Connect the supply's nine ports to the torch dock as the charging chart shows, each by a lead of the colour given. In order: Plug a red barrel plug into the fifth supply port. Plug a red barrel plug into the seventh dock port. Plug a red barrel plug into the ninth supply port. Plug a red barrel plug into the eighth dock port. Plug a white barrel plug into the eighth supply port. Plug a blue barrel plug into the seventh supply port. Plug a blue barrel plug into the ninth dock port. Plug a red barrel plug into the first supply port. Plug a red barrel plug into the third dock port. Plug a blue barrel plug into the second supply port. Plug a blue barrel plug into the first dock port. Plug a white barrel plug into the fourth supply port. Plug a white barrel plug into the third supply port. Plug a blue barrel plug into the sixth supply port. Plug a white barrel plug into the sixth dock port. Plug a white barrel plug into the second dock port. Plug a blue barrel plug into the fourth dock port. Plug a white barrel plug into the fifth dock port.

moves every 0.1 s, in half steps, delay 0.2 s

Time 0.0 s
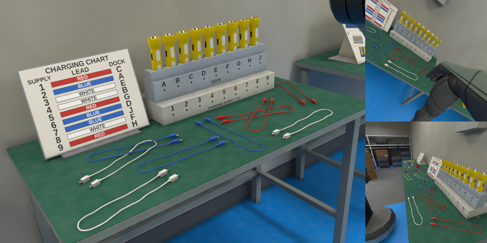C524 R667561527500600500452500587115t519487648i527625649m505626650r484626645e637554454

hold
Rm500498500
Ri497500500m500477498r500488501
Ri495500500m501448482r500451492
Ri493500499m502435455r502429465
Rm502452449r503438437
Rm502478463r503470443
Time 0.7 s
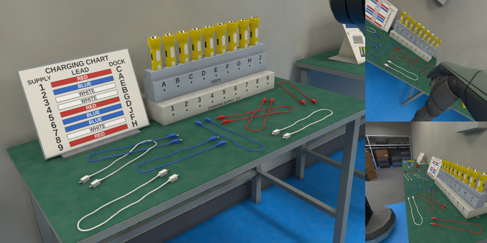C524 R667561527500600500452500587100t519487648i524625649m506587641r483594644e637554454

hold
Rm501498492r500500491
Ri499500500m500500494r500500498
R488504508497500505500t500503501i500497500
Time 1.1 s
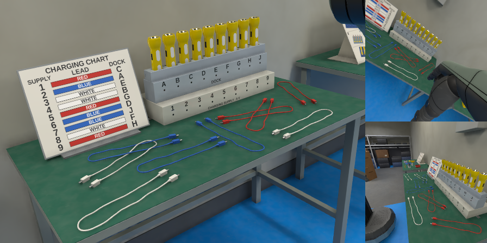C524 R667561527500600500452500587081t520487647i520621650m508553595r486548581e637554454

R467510521492500515500t500507501i500494500
R440518534487500523500t500510501i500491500
R415526542484500528500t500511501i500491500
R396532542485500526500t500511500i500490500
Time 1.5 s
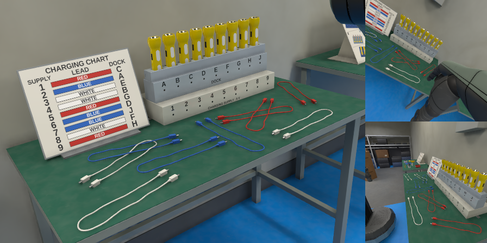C524 R661562530492600496452500588073t520492649i520615650m508553590r486548580e636553456

R385536535490500520500t500511500i500489498
R380536526494500513500t500510500i500489492
R375538518t500508497i501489486
R375538509t500509491i502491483
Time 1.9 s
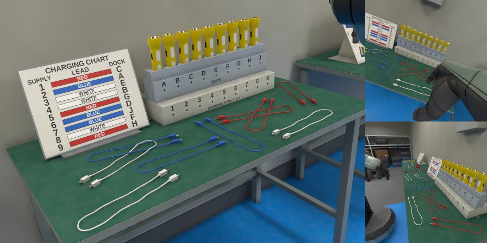C524 R637570538475596486451500587053t520506649i520602649m508553590r486548580e627556462

R374538501t501510485i502491488
R375536492t502510482i502491494
R377538483t502509488i501496499
R379538476t501509494i500497500
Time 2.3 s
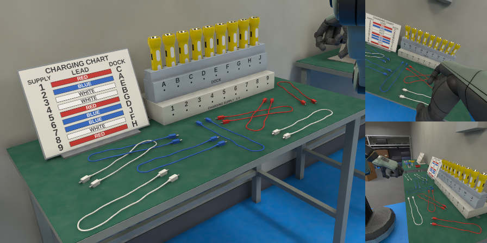C524 R609578540475596486451500587033t521518638i522588631m508553590r486548580e611571462

R379536470t500503500
R381536463t500503501i501494498m500500498r500500498
R381536457t500496500i500498500m500499500r501500500
R385536449t500500499
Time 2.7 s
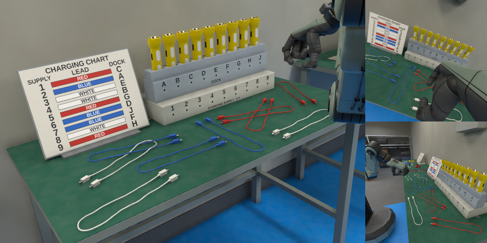C524 R582586534475596486452500588023t522527630i522584631m508553590r486548580e595585457

R387534444t500503499i500501501m500500501r500500501
R390534441t501506498i501495498m500500499r499500499
R391532437t501512496i502488495m500500496r499500497
R394532432t500502500i500501500m500500501r500500501
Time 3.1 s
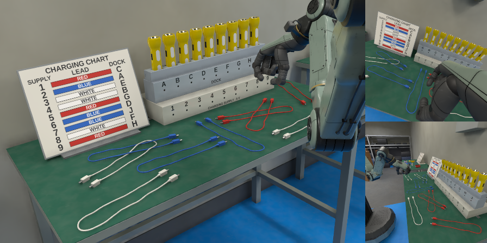C524 R556594523475596486452500588020t522528629i523582631m508552590r487548580e581597446

R396532427m500500501r500500501
R399530422
R402530418
R406530417
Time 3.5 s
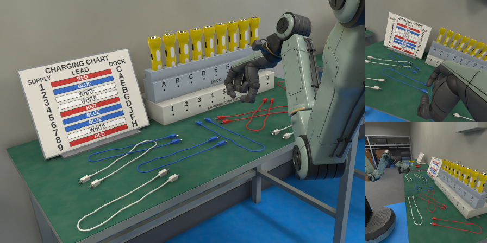C524 R535600509475596486452500588014t522533628i523579630m508552589r486548580e569606431

R409528414
R411526409
R415526406
R423524412
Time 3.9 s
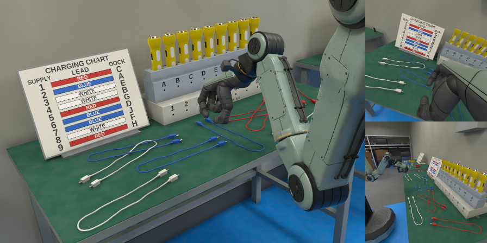C524 R514607491475596486452500588017t522531629i523582630m508552589r486548580e563612414

R435520422
R452516438
R469510456
R482504476
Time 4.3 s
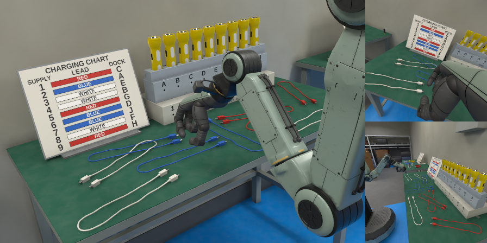C524 R495613469475596486452500587017t522531629i523582630m508552589r486548580e563615399

R493502492
hold
hold
hold
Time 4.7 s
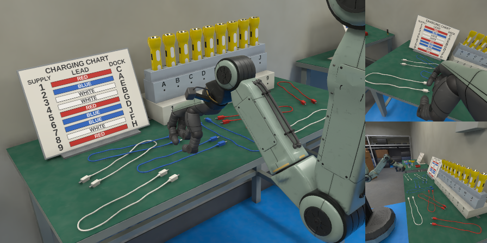C524 R492614465474596486451500587017t522531629i523582630m508552589r486548580e565615396

B500500495
B500500482
B500500469
R503500501 B500500465
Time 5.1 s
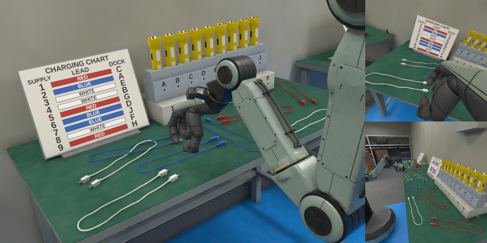C524 R493614465474595486452500588017t522531629i523582630m508552589r486548580e565615396

B500500470
B500500484
R497500499 B502500494
B505500494
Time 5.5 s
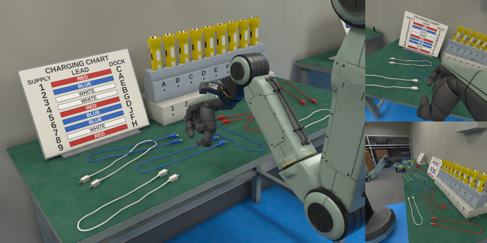C524 R503614474472595488461500592017t522531629i523582630m508552589r486548580e567615397

B508500487
B512500479
B516500473
R501500502 B520499468
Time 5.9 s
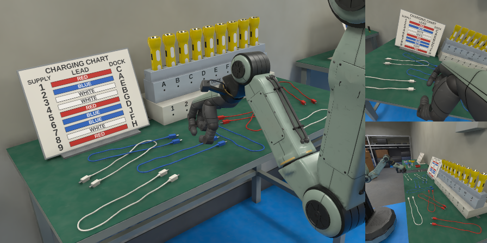C524 R504614478472595489464500593017t522531629i523582630m508552589r486548580e567615399

R501500502 B523499462
B526499458
B530499453
B532499449
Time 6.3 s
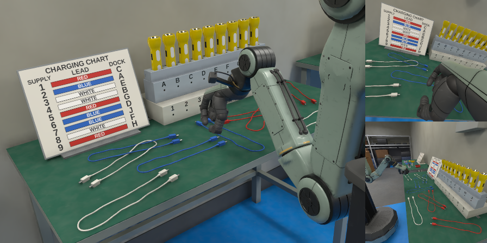C524 R513614494471595492474500596017t522531629i523582630m508552589r486548580e567615408

B534498444
R503500501 B536498440
B538498439
B540498437
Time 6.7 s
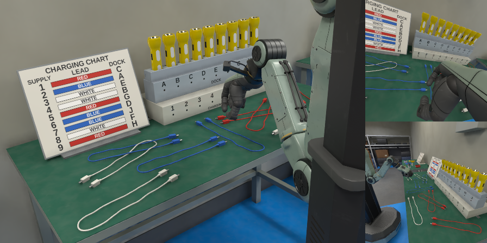C524 R527614514471595496488500599017t522531629i523582630m508552589r486548580e568615423

B541497434
B541497432
B542497433
B542497435
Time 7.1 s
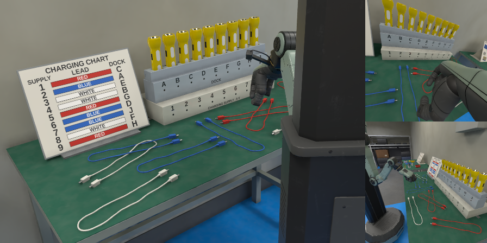C524 R555614541470595503510500599017t522531629i523582630m508552589r486548580e574615441

B541497435
B540497435
B539497437
B538498440
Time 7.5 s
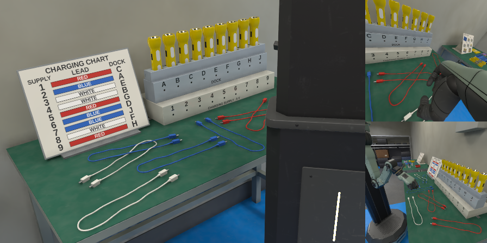C524 R586614560472595509531500595017t522531629i523582630m508552589r486548580e583615458

B536498444
B534498445
B531498449
B528498454
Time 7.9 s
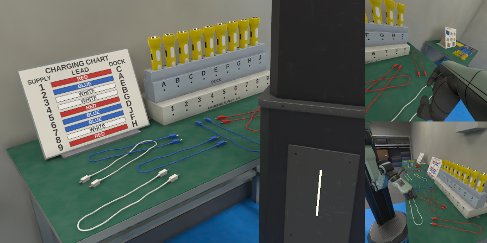C524 R616614572474595514548500588017t522531629i523582630m508552589r486548580e594615472

B526498459
B523499465
R498500501 B519499471
B515499475
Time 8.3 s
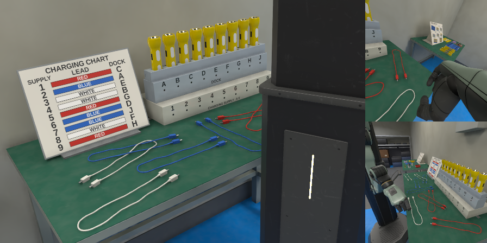C524 R640614576476595518560500580017t522531629i523582630m508552589r486548580e605615481

B512499480
B508499486
R498500501 B504499492
hold
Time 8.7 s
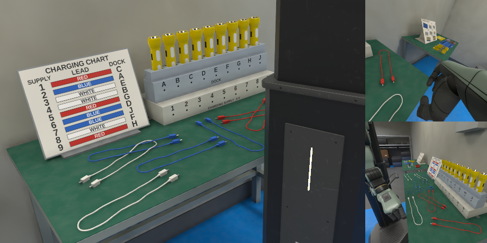C524 R652614578477595519565500576017t522531629i523582630m508552589r486548580e611615486

hold
hold
hold
hold
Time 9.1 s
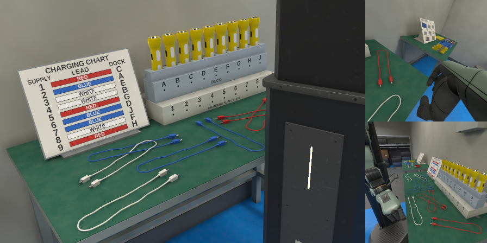C524 R652614578477595519566500575017t522531629i523582630m508552589r486548580e612615486

hold
hold
R479502513 B500500500
R454504528
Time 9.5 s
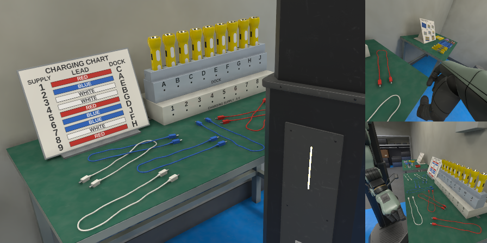C524 R653614578477595520566500575017t522531629i523582630m508552589r486548580e612615486

R431508541
R416510551500502500500
R412512554503508501500
R416512551503514503500
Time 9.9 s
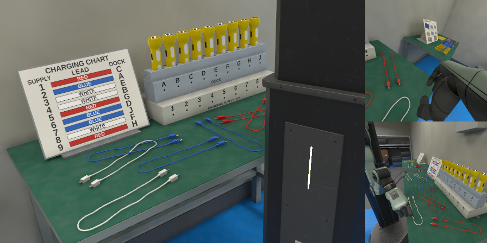C524 R644615583478596519566500575017t522531629i523582630m508552589r486548580e611615486

R417512548503516503500
R416516551506520504500
R414518551506522504500
R410522553506524504500
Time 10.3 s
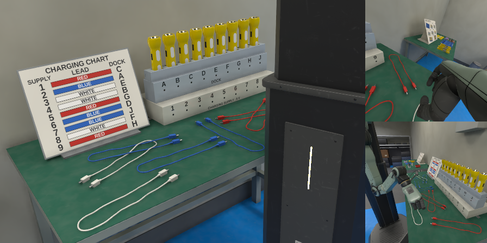C524 R622618596479595523574500567017t522531629i523582630m508552589r486548580e609615489

R407528556506528504500
R403536557506530504500
R401548558508532506500
R412558552508532504500
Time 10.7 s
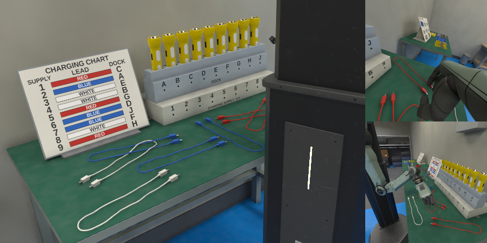C524 R602624609482593532586500550017t522531629i523582630m508552589r486548580e604614497

R433566539507526502500
R457564524505518503500
R481554513503508503500
R495536504
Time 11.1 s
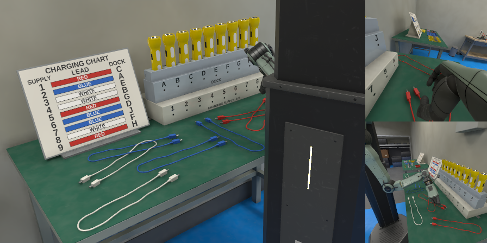C524 R585637619489591539595499530017t522531629i523582630m508552589r486548580e596611507

R499516498
R499502498
hold
hold
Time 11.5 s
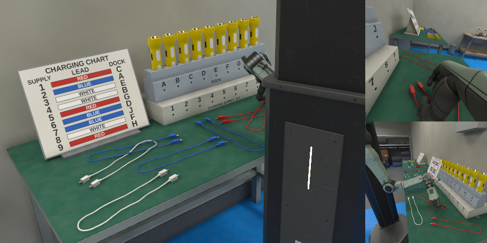C524 R583644620488591541596500528017t522531629i523582630m508552589r486548580e595611508

R508502512
R516506522
R522514529
R525522532
R516526524
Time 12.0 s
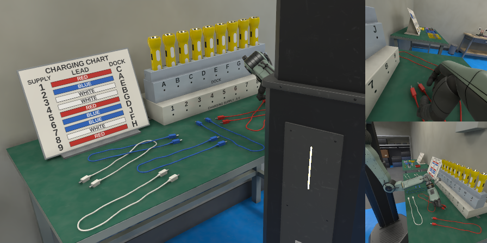C524 R584644623488591541596500528017t522531629i523582630m508552589r486548580e595610509

R509526510t500502500i500498500
R511518501t500505500i500495500
R516506497t500505498i500495498m500500499r500500499
R511502496t501512496i502490496m500500497r500500497
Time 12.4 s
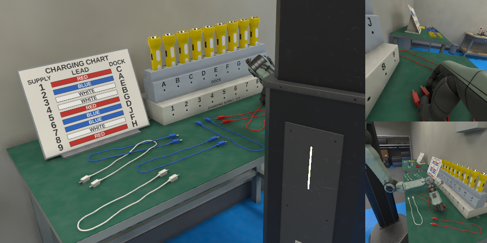C524 R588650628488591540596500528017t522531629i523582630m508552589r486548580e596610512

R506502498t502517493i503485493m500500496r500500496
Rt501513495i502489495m500500496
Rt501506498i501495499m500500496r500500497
Rm500500496r500500497
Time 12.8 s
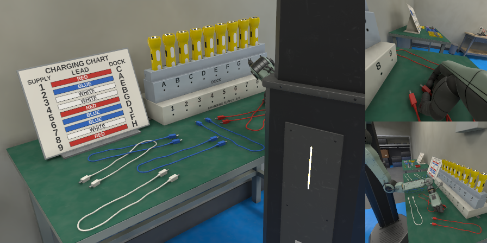C524 R591651628488591541596500528001t523542626i525572627m508552587r486548577e597610511

Rt502511495i502489495m500500496r500500497
Rt501513494i502487494m500500496r500501497
Rt502516492i503483492m500500496r500501497
Rt502517492m500500496r500501497
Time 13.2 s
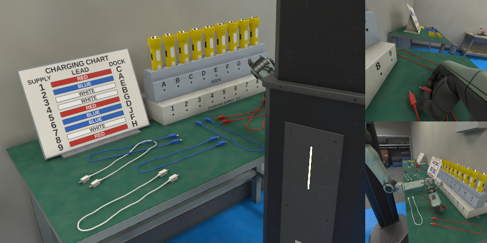C524 R591651628488591541596500528000t523543626i525572628m508552582r486548574e597610511

Ri503482491m500501497r500501497
Rt502518491
Rm500502499r500501498
hold
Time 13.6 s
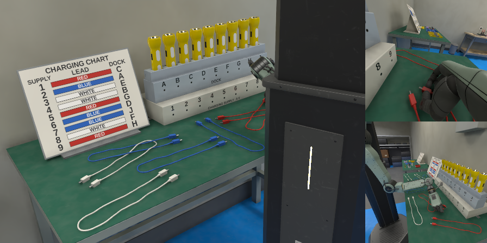C524 R591651628488591541596500528000t523544627i525571629m508552577r486550570e597610511

hold
hold
hold
hold
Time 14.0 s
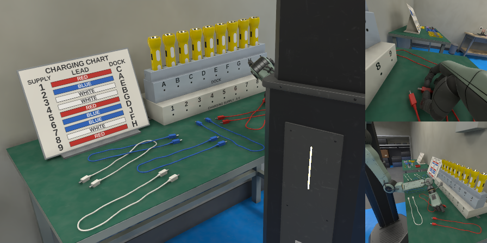C524 R591651628488591541596500528000t523544627i530570630m508554576r486551568e597610511

hold
R498480501t504517491i499483489r500501500
R495454497500494500500
R486430490500476500500
R472422478500462500500
